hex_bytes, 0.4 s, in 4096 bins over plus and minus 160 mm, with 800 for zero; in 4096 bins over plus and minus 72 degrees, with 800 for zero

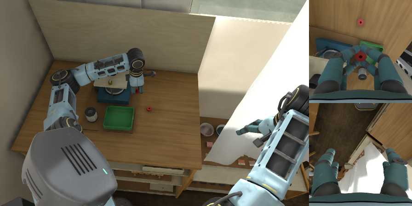R 342 577 252, 0 100 0, -51 0 86, 112, tips 19 -66 131, 19 66 131, -19 66 131, -19 -66 131. L -44 858 659, -1 100 0, 17 0 -98, 0, tips 19 6 130, 19 -7 131, -19 -5 130, -19 5 130. Base. Camera 1052, 4 82 57, 100 -5 0

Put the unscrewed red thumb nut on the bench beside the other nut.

8008008008008008000008008008008008008008008008008008008009CE99DBEF80A808C48FFF800800800800800800800800800800800800800800800
